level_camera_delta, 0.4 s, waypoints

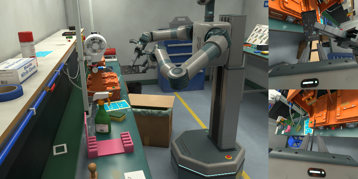R -39 430 1741, -41 66 -63, -10 65 75, 31. L 51 443 1723, -40 61 68, -8 -76 64, 32. Base. Camera 632, -1 33 94, 100 3 0

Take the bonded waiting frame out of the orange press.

R500500500500500500469 L500500500500500500510 B500500500
